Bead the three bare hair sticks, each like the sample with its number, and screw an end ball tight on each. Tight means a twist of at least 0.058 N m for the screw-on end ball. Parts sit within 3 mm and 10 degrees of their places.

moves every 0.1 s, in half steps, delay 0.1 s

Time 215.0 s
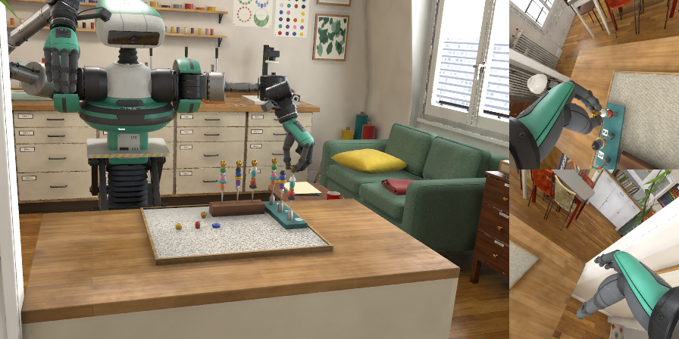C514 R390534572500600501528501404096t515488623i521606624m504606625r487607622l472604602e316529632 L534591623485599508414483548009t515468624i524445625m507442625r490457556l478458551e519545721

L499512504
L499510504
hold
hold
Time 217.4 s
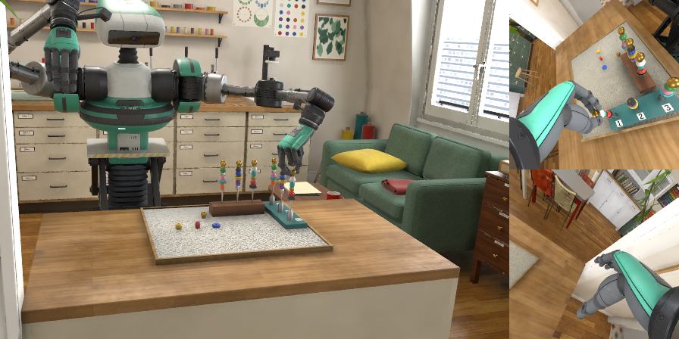C514 R390534572500600501528501404096t515488623i521606624m504606625r487607622l472604602e316529632 L533594624515599507590484541009t516468625i524445625m506443624r490457556l478458551e516548708

L495502504t498488496
hold
hold
L497500503499496498500t498491497m500504498e490494470
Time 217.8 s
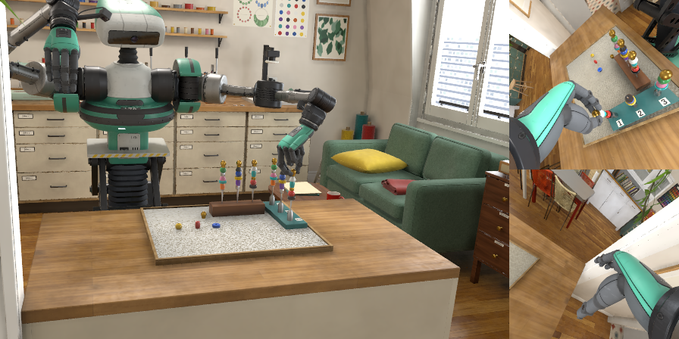C514 R390534572500600501528501404096t515488623i521606624m504606625r487607622l472604602e316529632 L533594624515599506592484534009t515468624i524445625m506443624r490457556l478458551e515548705

L499498502501494498500t499497499i500501500m500501499
L501498502502492493500t500501500i500499500m500499500
L499500502504490491500t500502500i500499500m500499500
L496500501505476488500t500502500i500498500m500499500
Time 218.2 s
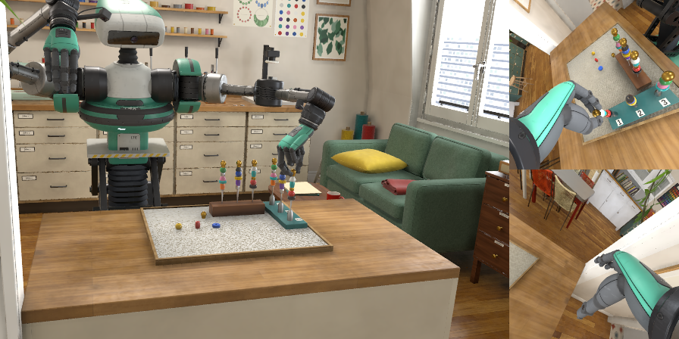C514 R389534572500600501528501404096t515488623i521606624m504606625r487607622l472604602e316529632 L533594624517598507591481538011t516469624i524444625m506441625r490457556l478458551e515547705

L498500501507458488500t500502500i500498500m500498500
L498500501508430490500t500505500i500492500m500494500r500501501l500501501
L501500502508408490500i500490500r500500503l500500503
L500502500510396491500t499502500i499492500m500495500r500501504l500501504e499492504
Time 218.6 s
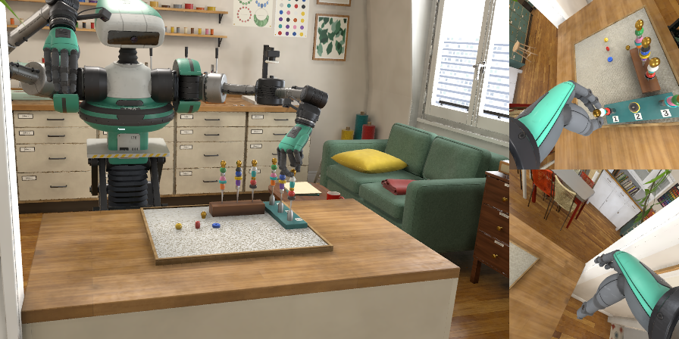C514 R390534572500600501528501404096t515488623i521606624m504606625r487607622l472604602e316529632 L533593623520596519570472566019t516473624i524439625m506437625r490458557l478458552e517546709

L502502499509394493500i499497500r500502507l501502506
L502500499505394496500t499499500
L502500501502394499500t500499500r500501504l501501502
L503500503500394500500r500500502l500500502
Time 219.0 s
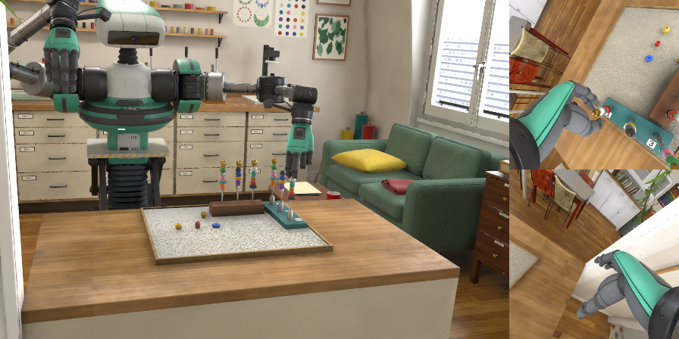C514 R390534572500600501528501404096t515488623i521606624m504606625r487607622l472604602e316529632 L533593623503594534507466594025t515474624i523434625m506434625r490460564l478461558e518545714

L504502505500394500500r500500502e496492485
L504502507500394500500
L502500506500394500500l501500501
L502502506500394500500
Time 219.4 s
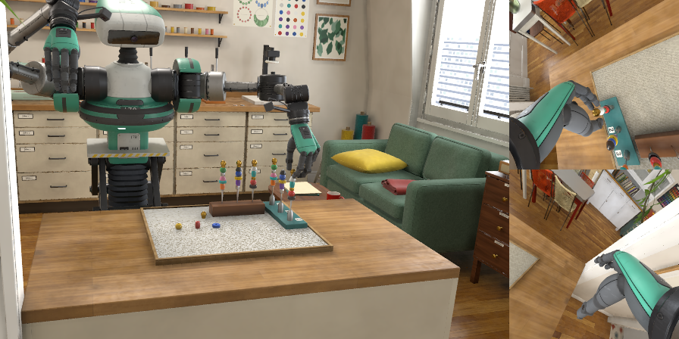C514 R390534572500600501528501404096t515488623i521606624m504606625r487607622l472604602e316528632 L534593624479594527442466574024t515473624i523434625m506434625r490460566l478460559e518544717

L500502506500394500500
L500502508500394500500e489496453
L500500508500394500500e486490450
L498500509500394500500
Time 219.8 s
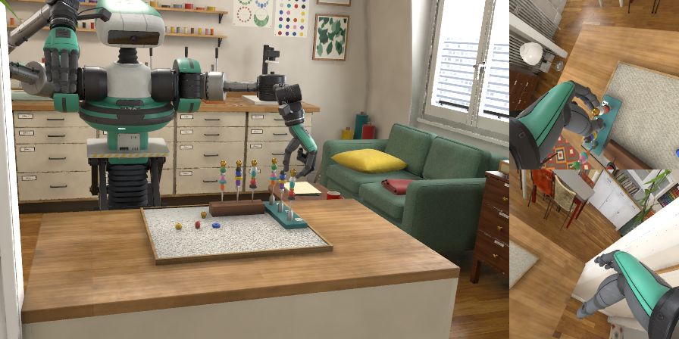C514 R390534572500600501528501404096t515488623i521606624m504606625r487607622l472604602e316529632 L534594624466594505407466516024t515473624i523434625m506434625r490460566l479461560e518543715

L498500509500394500500
L496504509502394499500
L496502509502396499500t500497500i500502500m500502500
L496500507500416500500t500495500i500504500m500504500
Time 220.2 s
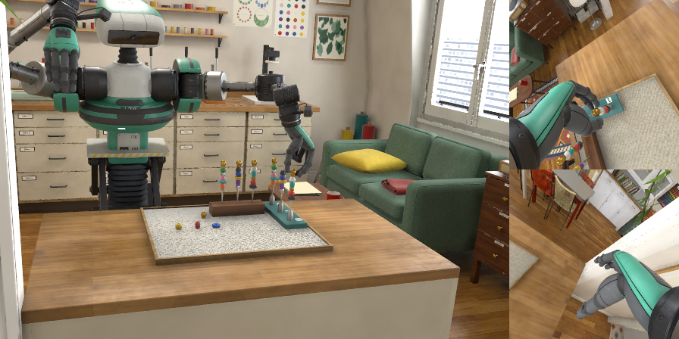C514 R390534572500600501528501404096t515488623i521606624m504606625r487607622l472604602e316528632 L534593624472594481421466449024t515473624i523434625m506434625r490460566l479461560e517543709

L496502507500442500500t500495500e483498453
L497500505500470500500t500495500i500504500m500504500
L499500504500492500500t500495500i500504500m500504500
Lt500495500i500504500m500504500
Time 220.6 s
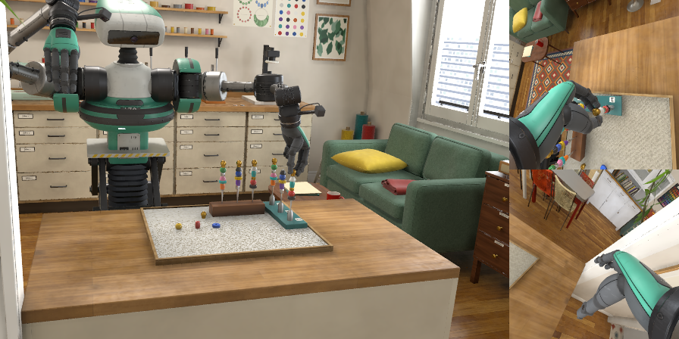C514 R390534572500600501528501404096t515488623i521606624m504606625r487607622l472604602e316529632 L534593624480594473444466425014t515467625i523438625m506438625r490460566l479461560e515542705

L499502504500506500500t500499500i501500500m500499500
L499500502500506500500t500495498i500501499m500501499l500500499
L499502502500510500500t501491497i499503499m500503499r500500497l500500497
L499502502500524500500t501488496i499505498m500505498
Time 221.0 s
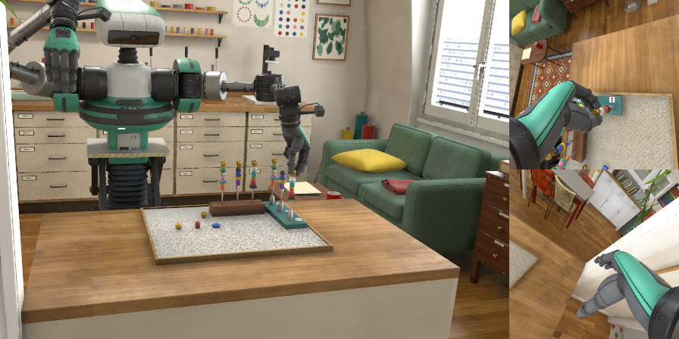C514 R390534572500600501528501404096t515488623i521606624m504606625r487607622l472604602e316528632 L534593624479594474441466427012t515466625i524439625m506439625r490460566l479461559e515542705

L499500504500544500500t501490497r500500497
L501500502500574500500t500490497i499505499m500505498r500500497l501499498
L502500499500598500500i499505499l501499498
L501500498498612501500r500500497l501499498e503500503
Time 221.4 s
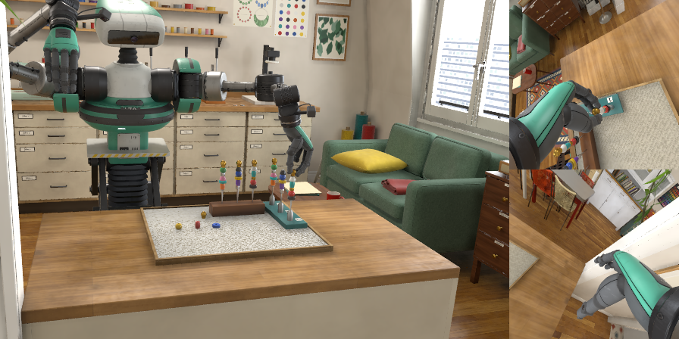C514 R390534572500600501528501404096t515488623i521606624m504606625r487607622l472604602e316528632 L534594624470594484418466454010t516465624i523440625m506440625r490460562l479460556e516543708

L499500498498614501500r500500497l500500498
L498500499500614500500
L497500497500614500500r500499497l500500498
L495500497500616500500e498502492
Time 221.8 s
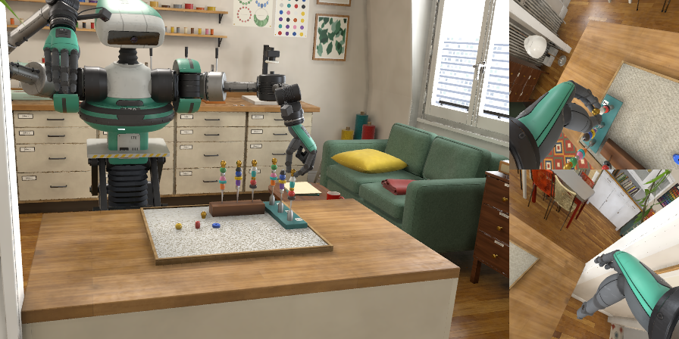C514 R390534572500600501528501404096t515488623i521606624m504606625r487607622l472604602e316529632 L534594624467594510410466526010t515465624i523441625m506440625r490460559l478460554e518543714

L493500498498616501500l500499498
L494500500498616501500
L494500500498614501500t501489497r500499499
L492500500500614500500
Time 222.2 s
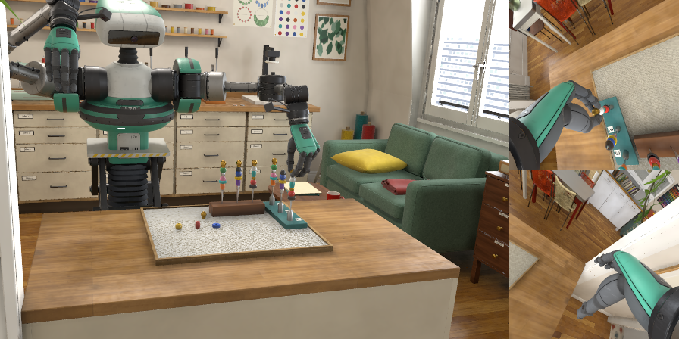C514 R390534572500600501528501404096t515488623i521606624m504606625r487607622l472604602e316528632 L534594624484594530456466583010t515465624i523441625m506440625r490459557l478459552e518544717

L490500503500614500500e489502453
L491500505500616500500i500503499r500499499e487500445
L491500505498616501500e484502442
L491500505498616501500
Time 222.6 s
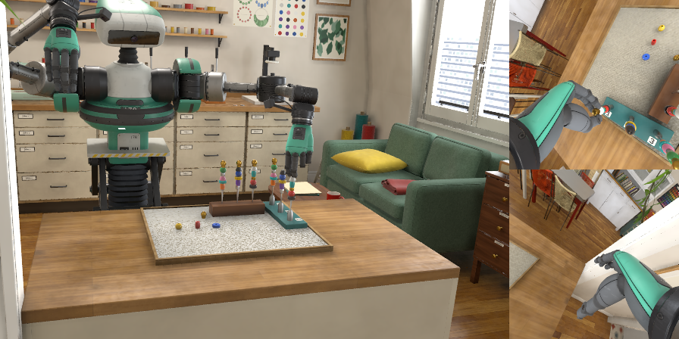C514 R390534572500600501528501404096t515488623i521606624m504606625r487607622l472604602e316528632 L534594624511594533529465589010t515465625i524441625m506440625r490458556l478459551e518544714

L491500507500616500500
L492502508502616499500
L492500508502616501500
L492500510502616501500e470498429
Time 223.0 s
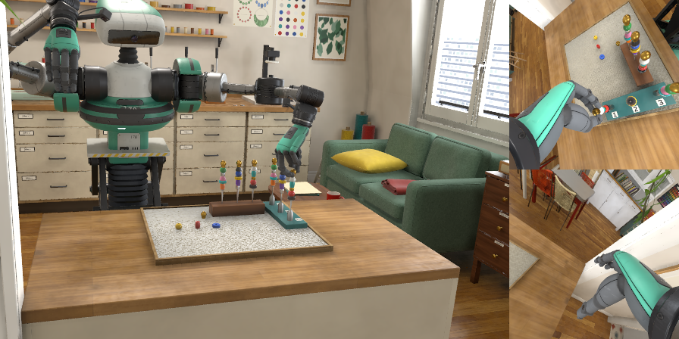C514 R390534572500600501528501404096t515488623i521606624m504606625r487607622l472604602e316528632 L534594624531594514584466541010t516465625i524441625m506440625r490458556l478459551e516546707

L495500512501616502500e471494433
L495500512500616500500e473496441
L497500511502616499500e472498443
L497500511502614499500e475498449
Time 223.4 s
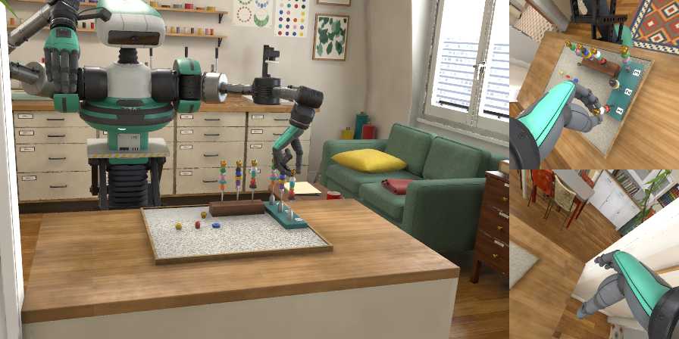C514 R390534572500600501528501404096t515488623i521606624m504606625r487607622l472604602e316529632 L534594624532594487588466468010t516465625i524441625m506440625r490458556l478459551e513545701

L499500511502610499500e479496462
L498502509502592499500
L498500509501566498500
L496500507501534498500
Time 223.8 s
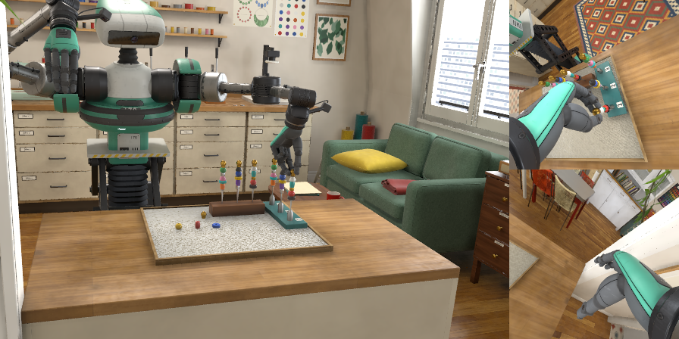C514 R390534572500600501528501404096t515488623i521606624m504606625r487607622l472604602e316529632 L534594624516594470548466419010t516465625i524440625m506440625r490458556l478459551e512544699

L496500507502512499500
hold
hold
L496500507501498498500t499492497i499503499m500504498
L496500507501494498500t500497499i500501499m500501499
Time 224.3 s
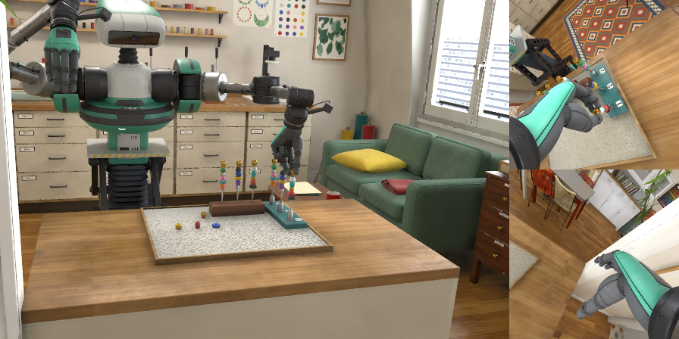C514 R390534572500600501528501404096t515488623i521606624m504606625r487607622l472604602e316529632 L534594624513594468539466415010t516465625i524440625m506440625r490458556l478459551e513544699

L496500507501492498500t500501500i500499500m500499500
L495500505502488499500t500501500i500499500m500499500
L495500505500474500500t500502500i500498500m500498500
L493502506500456500500t500502500i500497500m500497500
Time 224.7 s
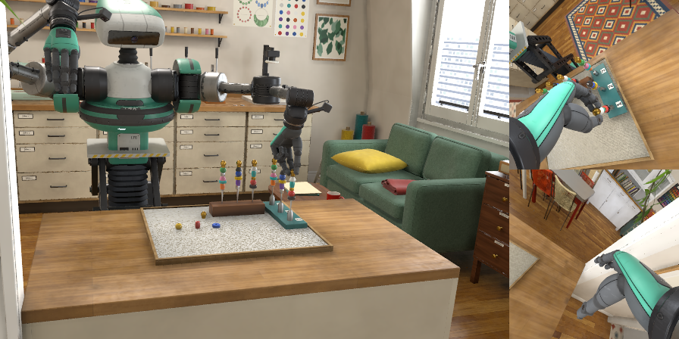C514 R390534572500600501528501404096t515488623i521606624m504606625r487607622l472604602e316529632 L533594624516594470543466416013t516467625i524439625m506439625r490458556l478459551e512544698

L493502504500426500500t500506500i500494500m500495500r500501501l500501501
L494502502500402500500i500496500r500503503l500501504e484504473
L494502502500388500500t499504499r500502506l500501503
L496500501499386498500i499500500l501502504
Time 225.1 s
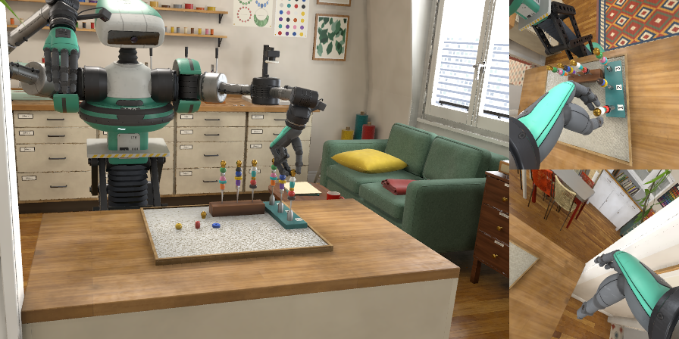C514 R390534572500600501528501404096t515488623i521606624m504606625r487607622l472604602e316529632 L533594624527594480576466445022t516472625i524434625m506434625r490459557l478459553e512545698

L496500501498384499500t499500500l501501504
L498500499498384501500r500500502l501501504
L499500498498384501500r500500502e502500506
L499502498498386501500r500500502l500500502
